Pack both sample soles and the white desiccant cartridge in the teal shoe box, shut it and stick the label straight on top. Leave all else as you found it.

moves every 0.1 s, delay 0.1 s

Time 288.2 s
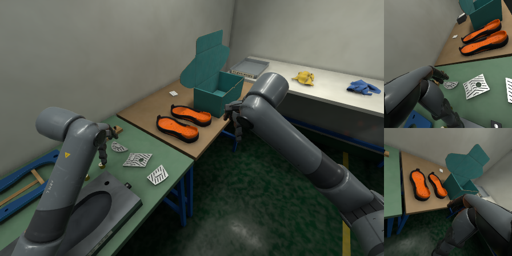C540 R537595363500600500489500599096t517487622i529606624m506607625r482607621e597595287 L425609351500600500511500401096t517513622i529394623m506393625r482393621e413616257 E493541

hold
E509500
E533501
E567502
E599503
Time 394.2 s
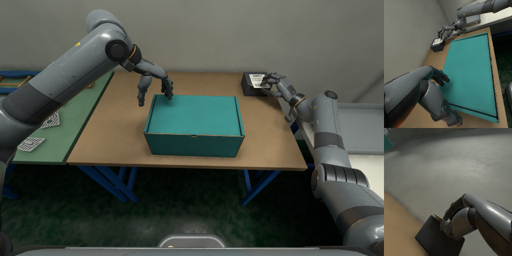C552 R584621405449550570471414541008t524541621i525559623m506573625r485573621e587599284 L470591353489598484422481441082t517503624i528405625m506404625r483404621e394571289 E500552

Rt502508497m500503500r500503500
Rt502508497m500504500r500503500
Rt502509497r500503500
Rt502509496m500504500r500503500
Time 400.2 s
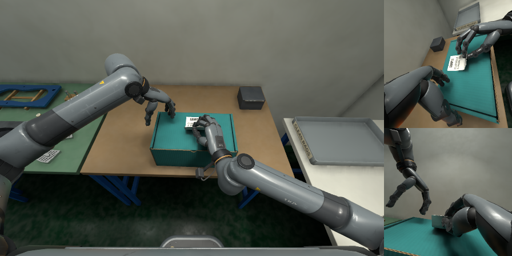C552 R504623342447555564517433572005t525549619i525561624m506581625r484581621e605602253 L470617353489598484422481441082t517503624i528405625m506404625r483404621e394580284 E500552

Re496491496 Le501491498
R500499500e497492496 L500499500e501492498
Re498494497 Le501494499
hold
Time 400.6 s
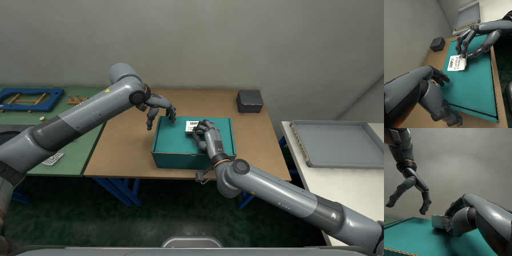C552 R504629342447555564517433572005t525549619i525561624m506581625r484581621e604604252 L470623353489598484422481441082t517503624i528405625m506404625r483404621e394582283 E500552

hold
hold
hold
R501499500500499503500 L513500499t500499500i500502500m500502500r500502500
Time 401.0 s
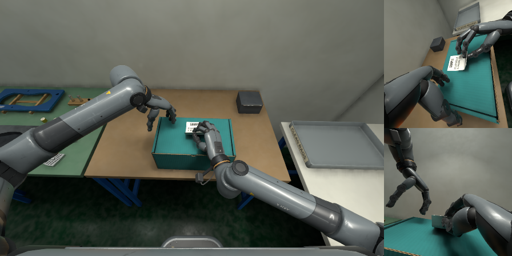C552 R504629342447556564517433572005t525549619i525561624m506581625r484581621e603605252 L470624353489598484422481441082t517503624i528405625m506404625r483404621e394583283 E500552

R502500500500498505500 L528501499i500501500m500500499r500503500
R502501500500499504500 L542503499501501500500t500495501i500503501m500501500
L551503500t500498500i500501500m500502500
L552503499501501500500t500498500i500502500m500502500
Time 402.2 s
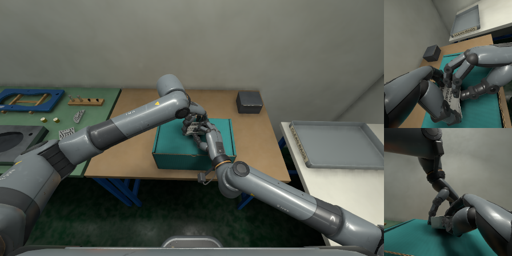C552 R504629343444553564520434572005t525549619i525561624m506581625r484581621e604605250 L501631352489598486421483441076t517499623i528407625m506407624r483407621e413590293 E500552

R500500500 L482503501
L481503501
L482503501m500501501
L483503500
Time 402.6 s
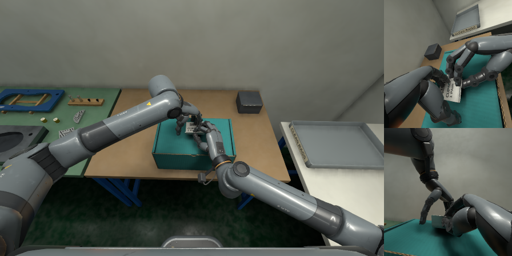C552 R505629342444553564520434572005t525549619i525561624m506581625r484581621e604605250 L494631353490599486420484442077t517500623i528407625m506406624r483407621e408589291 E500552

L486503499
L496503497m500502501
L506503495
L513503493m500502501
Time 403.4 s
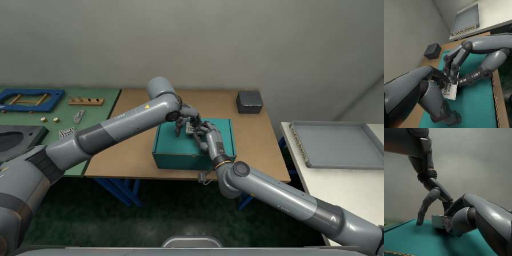C552 R505629342444553564520434572005t525549619i525561624m506581625r484581621e604605250 L495631350490599486421483441074t517500623i528407625m506411625r483407621e409590290 E500552

Lm500495500
L502502499m500494500
L509496502m500494500
L516490504m500494500
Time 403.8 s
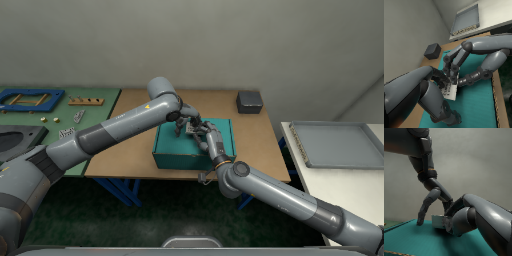C552 R505629342444553564520434572005t525549619i525561624m506581625r484581621e604605250 L496631350490598486421483441075t517500623i528407625m506409625r483407621e410590291 E500552

L516492505m500498500
L512500504m500501500
L505508502m500502500
L500511500m500502500
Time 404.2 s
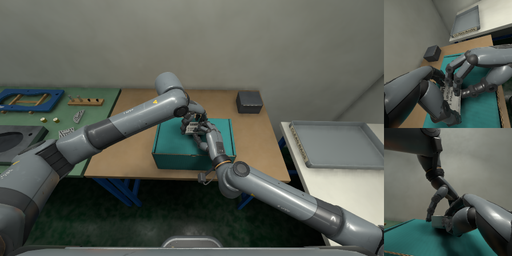C552 R504629342444553564520434572005t525549619i525561624m506581625r484581621e604605250 L502629352489598485421482441077t517500623i528407625m506405625r483407621e414590294 E500552

L494509500
L488507500
L482506501m500501501
L480506501m500502501
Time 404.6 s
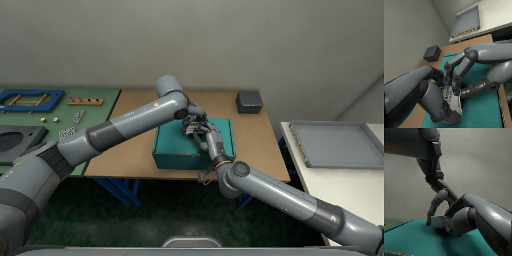C552 R504629343444553564520434572005t525549619i525561624m506581625r484581621e603605251 L499631353490599487420484442077t517500623i528407625m506405624r483407621e411590293 E500552

L480506501
L481506501m500503501
L482506500
L486506499
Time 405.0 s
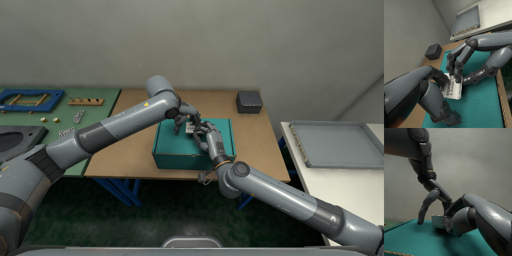C552 R505629343444553564520434572005t525549619i525561624m506581625r484581621e604605251 L493631353491599487420485442077t517500623i528407625m506406624r483407621e407590290 E500552

L496506496m500503502
L505506494
L511506493
L512506492
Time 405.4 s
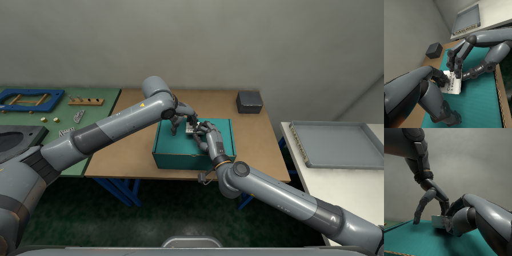C552 R505629342444553564520434572005t525549619i525561624m506581625r484581621e604605250 L493631352490599487421485441075t517500623i528407625m506410625r483407621e408590290 E500552

L508505494m500497501
Lm500495501
L502505498498501501500m500493501
L501505498m500492501
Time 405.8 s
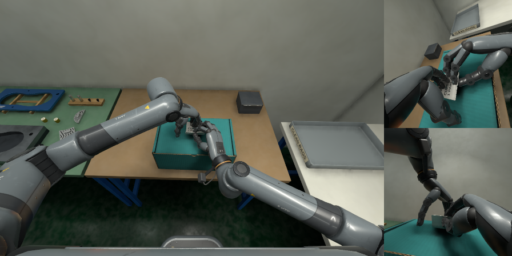C552 R505629342444553564520434572005t525549619i525561624m506581625r484581621e604605251 L496631351490599487421484441073t517500623i528407625m506413625r483407621e409591290 E500552

Rt501500500i500502500 Lm500491500
L500505498m500490500
Ri500502500 Lm500489500
Ri500502500 Lm500489500
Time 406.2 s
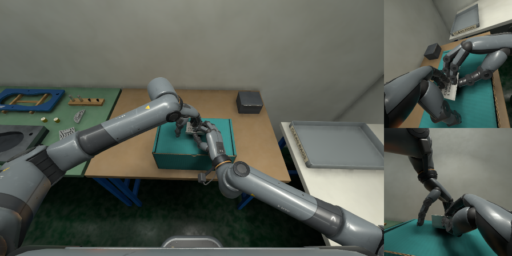C552 R505629342444553564520434572006t526549619i525563624m506581625r484581621e604605251 L496631350490599487421484441075t517500623i528407625m506410624r483407621e409591290 E500552

Ri500502500
Ri500502500 Lm500490500
Rt499500500i500502500 Lm500490500
Ri500502500 Lm500490501
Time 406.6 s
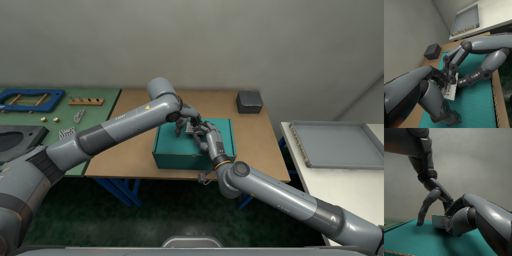C552 R505629343444553564520434572007t526549619i525565624m506581625r484581621e604605251 L496631350490599487421484441076t517500623i528407625m506408624r483407621e409591290 E500552

Rt498500500i500502500 Lm500490501
Rt498501500i500502500
Ri500502500
Rt500501500i500502500
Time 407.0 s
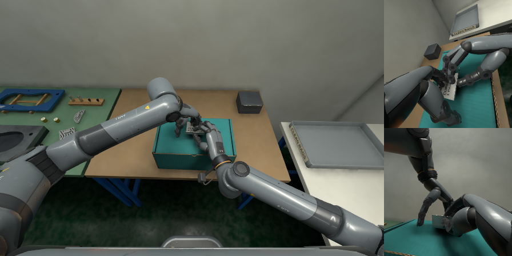C552 R505629343444553564520434572009t524549619i525568624m506581625r484581621e604605251 L496631350490599487421484441076t517500623i528407625m506407624r483407621e409591291 E500552

Rt501500500i500502500
Rt502500500i500502500 Lm500490501
Rt503500500i500502500
R501501502i500502500
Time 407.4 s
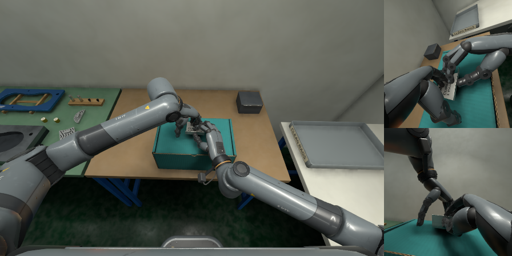C552 R505629343444553564520434572010t525549619i526570624m506581625r484581621e604605251 L496631350490599487421484441076t517500623i528407625m506407624r483407621e409591291 E500552

Ri500502500
Ri500502500
Rt499500500i500502500
Rt497500500i500502500
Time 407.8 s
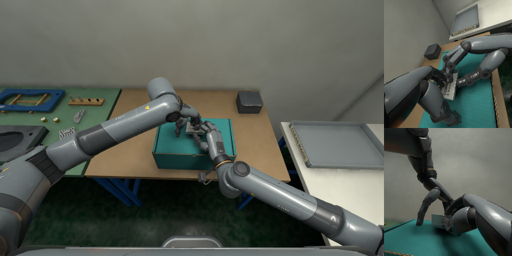C552 R505629343444553564520434572010t527550619i526572624m506581625r484581621e604605251 L495631350490599487421484441076t517500623i528407625m506407625r483407621e409591291 E500552

Rt496500500i500502500 Lm500489500
R501501500i500502500
R501501497i500502499
R502500495i500502499
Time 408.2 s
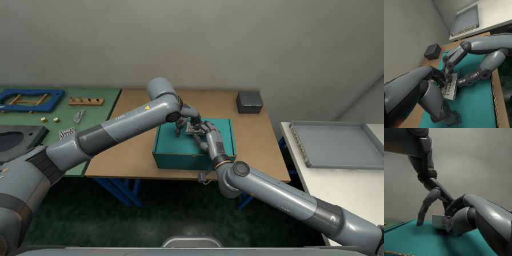C552 R505629342444553564520434572012t524549620i526575624m506581625r484581621e604605250 L496631350490599487421484441076t517500623i528407625m506407625r483407621e409591291 E500552

R502500494t501501499i500503500
R501501495t502501499i500503500
R501501494t504501499
R500499493
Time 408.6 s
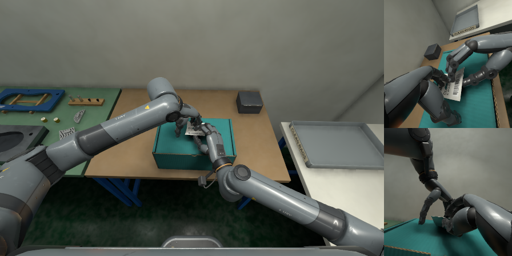C552 R505630340444553564520434572015t524548620i526578623m506581625r484581621e604605248 L496631350490599487421484441077t517500623i528407625m506405624r483407621e409591290 E500552

R499498492t504501499 Lm500493501
R498498491
R498498490 Lm500494501
R499498492 Lm500495501
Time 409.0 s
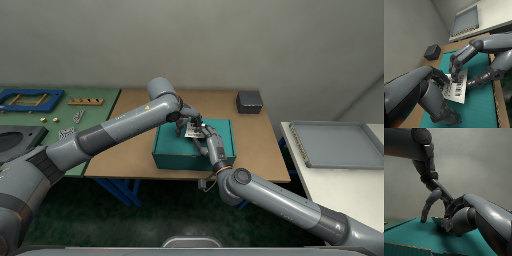C552 R505630337444553564520434572016t526547620i526578623m506581625r484581621e605605246 L496630350490599487420485442078t517500623i528407625m506403625r483407621e409591290 E500552

hold
Rt501502499 Lm500497501
Rt500502499 Lm500498501
Rt499502499
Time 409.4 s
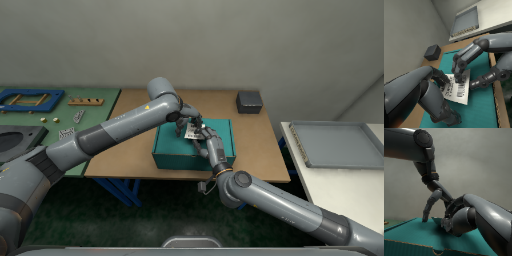C552 R504629336444553564520434572015t527548619i526578623m506581625r484581621e605605246 L496631350490599487420485442078t517500623i528407625m506403625r483407621e409591290 E500552

Ri500499501 Lm500500501
Lm500501501
R499501501 Lm500502501
Ri500500501
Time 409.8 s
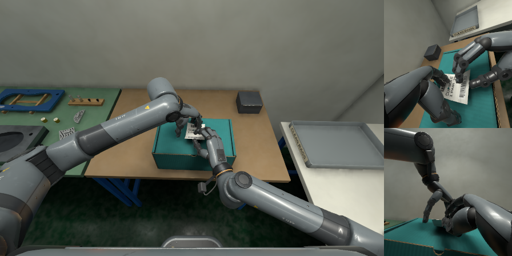C552 R504629335444553564520434572013t526549619i526578624m506581625r484581621e605605246 L496630350490599488420485442078t517500623i528407625m506403625r483407621e409591290 E500552

Lm500503500
hold
Lm500504500
R499500501 Lm500504501
